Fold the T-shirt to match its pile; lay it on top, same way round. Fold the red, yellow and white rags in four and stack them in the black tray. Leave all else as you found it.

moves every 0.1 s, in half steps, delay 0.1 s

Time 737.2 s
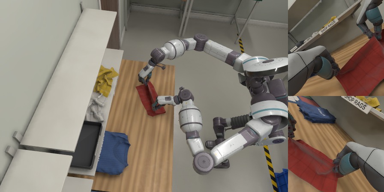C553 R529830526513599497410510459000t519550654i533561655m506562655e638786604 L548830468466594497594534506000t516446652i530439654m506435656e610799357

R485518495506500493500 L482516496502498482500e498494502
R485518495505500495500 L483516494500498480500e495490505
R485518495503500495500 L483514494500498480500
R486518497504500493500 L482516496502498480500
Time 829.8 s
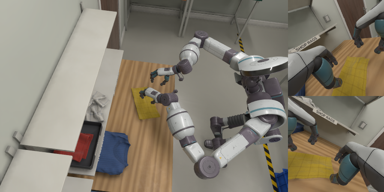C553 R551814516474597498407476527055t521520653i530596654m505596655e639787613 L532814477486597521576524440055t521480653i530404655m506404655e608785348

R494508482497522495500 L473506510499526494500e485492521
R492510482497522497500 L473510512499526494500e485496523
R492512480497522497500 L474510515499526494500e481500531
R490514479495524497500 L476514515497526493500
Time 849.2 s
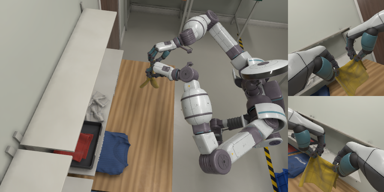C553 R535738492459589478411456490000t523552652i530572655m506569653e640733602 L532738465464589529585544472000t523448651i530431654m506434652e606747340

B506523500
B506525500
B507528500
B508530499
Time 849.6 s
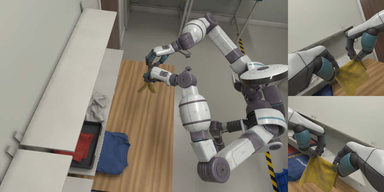C553 R532738483459589478410456491000t523552652i530572655m506569653e637733594 L529738456464589529585544472000t523448651i530431654m506434652e603747332

B509531499
B509533499
L500500500 B509535500
B509536500
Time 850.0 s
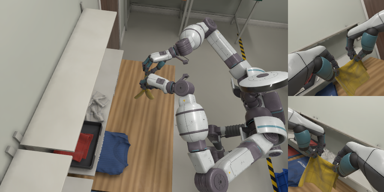C553 R526738468459589478410456491000t523552652i530572655m506569653e631733578 L523738442464589529585544472000t523448651i530431654m506434652e597747316

B510537500
B510538499
B511539499
B511539499
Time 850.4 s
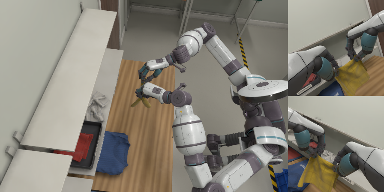C553 R520738452459589478410456491000t523552652i530572655m506569653e626733562 L517738426464588529585544472000t523448651i530431654m506434652e591747300

B511539500
B510540500
B510540499
B511540499
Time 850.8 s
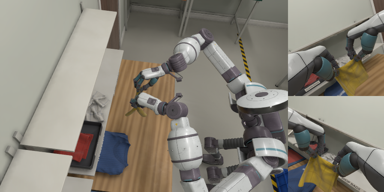C553 R515738438459589478410456491000t523552652i530572655m506569653e621733549 L512738411464589529585544472000t523448651i530431654m506434652e586747287

B511540499
B510539500
B510538500
B510538500
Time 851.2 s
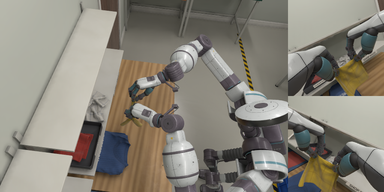C553 R508738421459589478410457491000t523552652i530572655m506569653e615733533 L506738395464589530585544472000t523448651i530431654m506434652e579747271

B510537499
B510535499
B509534499
B508532500
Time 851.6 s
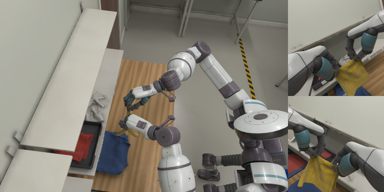C553 R502738405459589479410456491000t523552652i530572655m506569653e608733514 L499738378464589530585544471000t523448651i530431654m506434652e572747252

B508531500
B508529500
B507527499
B507524499
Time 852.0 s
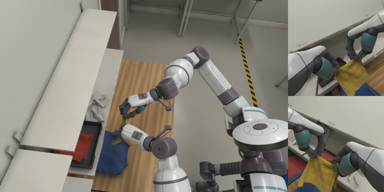C553 R498738392459589479410456491000t523552652i530572655m506569653e604733502 L495738366464588530585544471000t523448651i530431654m506434652e567747240

B506522500
B505520500
B505518500
B504515499
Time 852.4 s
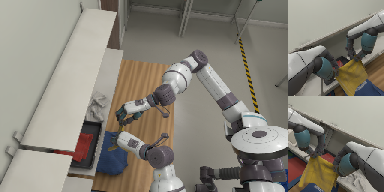C553 R495738384459589479410456491000t523552652i530572655m506569653e601733493 L492738358464588530585544471000t523448651i530431654m506434652e564747232

B503513500
B503510500
B502507500
B501504500
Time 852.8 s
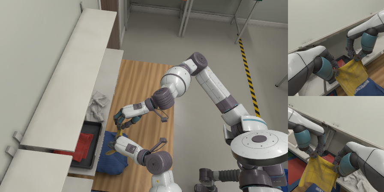C553 R493738380459589479410456491000t523552652i530572655m506569653e599733489 L490738353464588530585544471000t523448651i530431654m506434652e562747227

hold
hold
hold
R500500500
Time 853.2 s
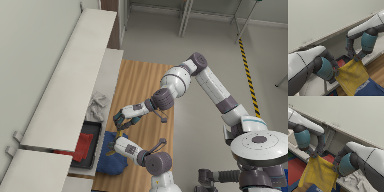C553 R493738380459589479410456492000t523552652i530572655m506569653e599733488 L490738353464588530585544471000t523448651i530431654m506434652e562747227

hold
hold
R496498501 L496498499500502500500
R491496502 L492496500498504500500
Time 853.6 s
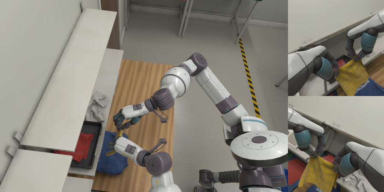C553 R493738380459589479410456491000t523552652i530572655m506569653e599733488 L490738353464588530585544471000t523448651i530431654m506434652e562747227

R487496501 L486496499498506500500
R484494500502498500500 L482494498500508502500
R479492501504498501500 L478492497500510502500
R475490503 L474490496500510502500
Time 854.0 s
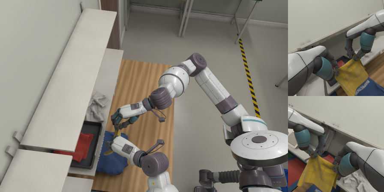C553 R489737380459589479411456490000t523553652i530572655m506569653e597732487 L486737353466589531583544465000t523448651i530430654m506434652e562748227

R475490503502500500500 L472488496498510502500
R474490505502500500500 L474490496498512500500
R475490503502498500500 L474490498500512500500
R475490503502498500500e492492490 L472490496500510502500
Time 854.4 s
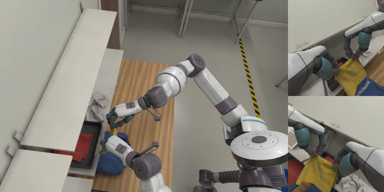C553 R484735380459589480411457489000t523553652i530572655m506569653e595732485 L481735353468589532580544459000t523448651i530430654m506434652e561748229

R477492503e496488491 L475490494498510502500
R481492504502500500500e495494493 L480492496498510502500
R487494505 L484494496e500500500
R490496506502500500500 L489494495500504500500e502494498
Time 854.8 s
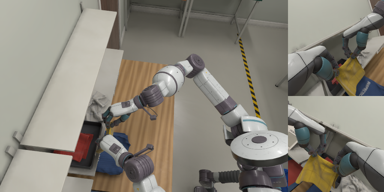C553 R479733380459589481411457488000t523553652i530572655m506569653e593730482 L477733353469589533576544452000t523448651i530430654m506434652e559749230

R495498505502500502500 L495496497
hold
hold
hold
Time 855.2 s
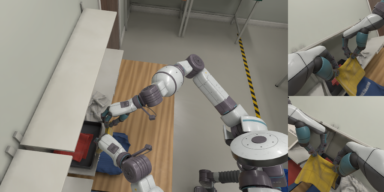C553 R478733380459589482411456487000t523553652i530572655m506569653e592730481 L476733353470589534576544451000t523448651i530430654m506434652e559748231

hold
hold
hold
hold
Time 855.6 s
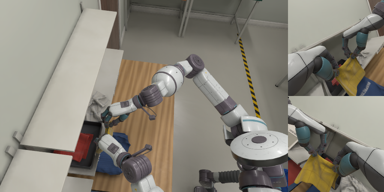C553 R478733380459589482411456487000t523553652i530572655m506569653e592730482 L476733353470589534576544451000t523448651i530430654m506434652e559748231

hold
R493500505 L491500496
R483502504500500502500 L480500496502500502500
R468504505499500504500 L468502497503500505500
R460506505499502506500 L458506497503500505500
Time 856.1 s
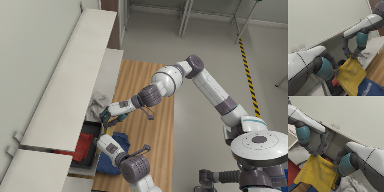C553 R475733380457588481412455487000t523553652i530572655m506569653e591731480 L472733353469588535575545451000t523448651i530430654m506434652e558749232

R452508506499502506500 L451508497505498505500
R448508505499500506500e484508488 L447508498505498505500
R448508505498500508500e483506486 L447508498505500505500
R450510505 L449508501505500505500
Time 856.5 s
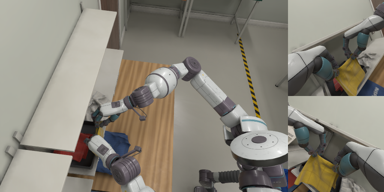C553 R464734380454586480414451488000t523553652i530572655m506569653e587733477 L461734353466586537573549453000t523448651i530430654m506434652e556752235

R450514505499502504500 L449510501
R449512507499502504500 L449512501502498502500e490508518
R453514508 L452514502502498502500e490506518
R456514506498500502500e483510486 L454514502e488504518
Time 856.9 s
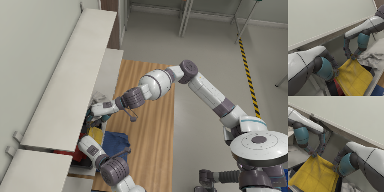C553 R455736381452586480414450489000t523553652i530572655m506569653e583735474 L452737354465585538573551454000t523448651i530430654m506434652e554753239

R456514506e487506487 L456514503502498500500
R457516507500502502500e483508484 L456514503502496500500t501481492
R457526507e483514484 L456524503
R457524507498502500500e483514484 L456522503500496500500
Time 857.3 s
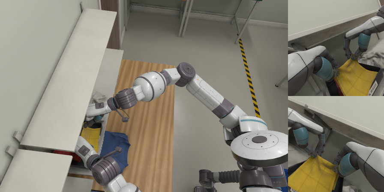C553 R444740382452585480414449490000t523553652i530572655m506569653e578737469 L442741355464585538574551456000t523448651i530430654m506434652e550754245

R459526507e483516484 L460524503
R464522506e483514484 L463520502500496500500
R468522507500500500500e485508484 L467522501500496498500
R468522505 L469520501500496498500
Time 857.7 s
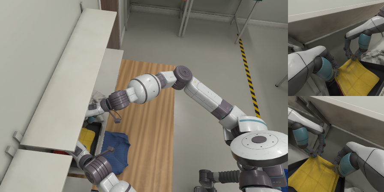C553 R437745383453586479414450490000t523553652i530572655m506569653e575739466 L434745355464586537575550457000t523448651i530430654m506434652e549756249

R470522506500500498500 L469522501500494500500
R470522506 L469522501500494500500
R472522506498502498500 L473522502498494498500
R476522505499502496500 L475520501499494496500
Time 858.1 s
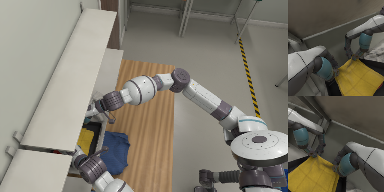C553 R430750383454586479413452491000t523553652i530572655m506569653e571742461 L427751356465586536578548460000t523448651i530430654m506434652e546757255

R478520505501500496500 L477520501498494498500
R479520503501500496500 L480520500498496498500
R481522504 L482520500499496496500
R483520504501500496500 L482520500499496496500
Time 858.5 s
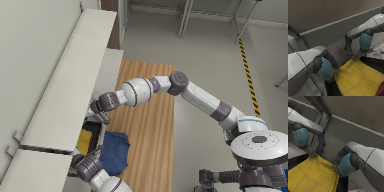C553 R426755383457588479412454490000t523553652i530572655m506569653e568744457 L423755356466588534581546462000t523448651i530430654m506434652e545758259

R485520505499500494500 L483520502497496495500
R485520505499500494500 L485518501497496495500
R485520503501500494500 L485516501497496495500
R487518503501500494500 L488518499497496495500
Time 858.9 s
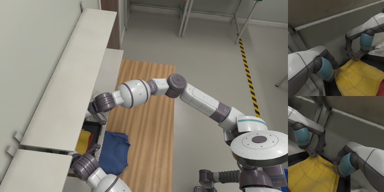C553 R423759384461589479410458490000t523552652i530572655m506569653e566745455 L420758357469589532583542463000t523448651i530430654m506434652e544758262

R489516502501500494500 L490516500497498495500
R491514502501500496500e494498488 L492514500497498495500
R495510503501500496500 L494508499e498494508
R497506503 L498506500498498498500e499492504
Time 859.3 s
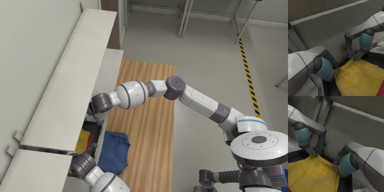C553 R421762384465591479408462490000t523552652i530572655m506569653e564746451 L418762357472591530585538464000t523448651i530430654m506434652e543758266

hold
hold
L498498498
hold
Ri499483494 Lt501482493m500503499
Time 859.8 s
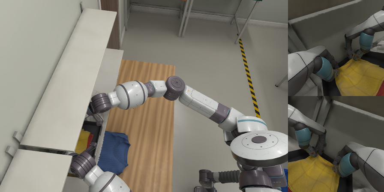C553 R421762384465591479408462490000t523552652i530572655m506569653e564746450 L418763357472591529586538464000t523448651i530430654m506434652e543757266

R499502504500502498500t500513495i499487495m500497499 L498500498498500498500t501487495i500512496m500501500
R497504503501502496500t499501499i499494498m499500500 L498502500499500496500t499499499i500504498m500497501
R497504503501500496500t498493501i500499499m499502501 L496502499499500496500t499507501i500499500m500495502
R498504502501500496500t498492502i500501500m500503502 L497502497498498498500t498508502i500498500m500495502
R498502500501500496500t498491501i500503500m500504501 L498500498498498498500t499510502i500496500m500495501
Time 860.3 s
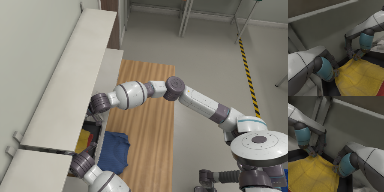C553 R420763385467592480407465490002t522548652i530570654m506570654e563746449 L417763357474592529587535464001t522451652i530430654m506430654e543756268

R498500498501500496500t499495501 L502500502498498498500t499505501
R500500500501500496500t500496500i500503500m500503500 L500500502498498498500t500504500i500496500m500496500
Rt500499500i500501500 L500500502498500498500t500501500i500499500m500498500
R502498500498500498500t500496500i500504500m500504500 L502500500498500498500t500504500i500496500m500496500
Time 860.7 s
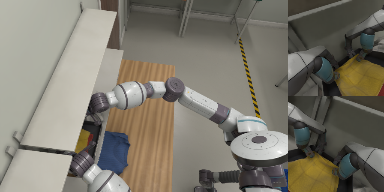C553 R420764384470593481406467490012t521541653i530574654m506574654e563745447 L417763357476593527588533465013t521459653i530425654m506425654e542755270

Rt500499500i500501500m500501500 L502498500498498498500t500502500i500498500m500498500
R504496499500500498500t500496500i500504500m500504500 L504498499500496498500t500505500i500495500m500496500
Rt500494500i500506500m500506500 L504498499500498498500t500505500i500494500m500495500
R504498501 L503498497m500495500
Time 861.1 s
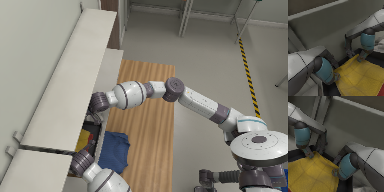C553 R421763384471594480406469490019t521538653i530577654m506578654e563745447 L418763357477594527589532466020t521463653i530422654m506422654e542755270

R502500500
R500498502 L500498500
R500496500i500501500m500501500 L500496500500498500500t500501500m500499500
R502492500 L502492500
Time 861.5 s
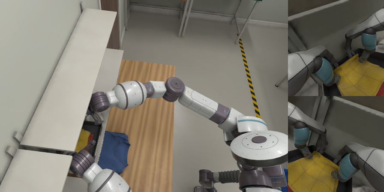C553 R421763385471594480406469490028t521534653i530582654m506582654e563745447 L418763357477594527589531466028t521466653i530417654m506418654e543754270

R502488500500500502500t501499500i500501500m500501500 L502488500500498502500t501502500i500499500m500499500
R504484501499500504500 L504484499501498504500
R504484501499500504500t500499500i500501500m500501500 L504482499m500499500
R506482499501500504500t500499500 L505482497501498504500t500501500
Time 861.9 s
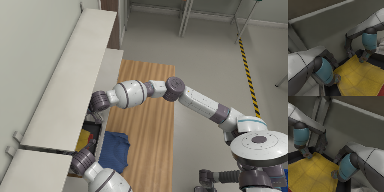C553 R422760385470593480406467490030t521533653i530583654m506583654e563744448 L419760357475593526589532468030t521467653i530417654m506417654e543754269

R506480499501500506500t500499500i500501500m500501500 L506480499503498507500i500499500m500499500
R510480500500500508500 L509480498502498509500
R512478501500500508500e512488519 L511478496502498509500
R512480501498500510500e517488524 L513478497502500509500
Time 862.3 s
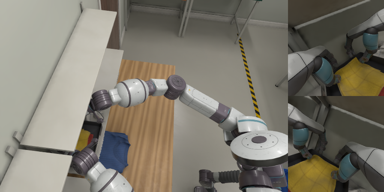C553 R423756385465591480408462490032t521532653i530584654m506584655e566742452 L420756356470591527587538470032t522468653i530416654m506416654e544753265

R512480501498500510500t500499500e514494522 L513480497502500509500t500501500e510494476
R510486500501500506500 L511486496503498507500
R508490500501500504500 L507492497
L504498501502500502500
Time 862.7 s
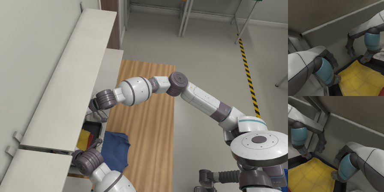C553 R425751385459589480410457490032t521531653i530584654m506584655e568741456 L423751355464589528585543471033t521469653i530416654m506416654e545752260

L500500500
hold
hold
hold
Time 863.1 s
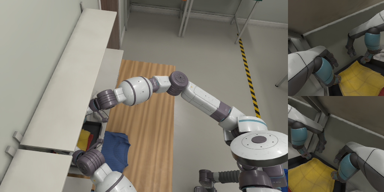C553 R426751385459589480411456490033t521531653i530584654m506584655e568741456 L423751355464589529585544471033t521469653i530416654m506416654e545752260

hold
hold
R500500498
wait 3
R508496500500500502500i500501500m500501500 L509496498500500502500t500501500i500499500m500499500
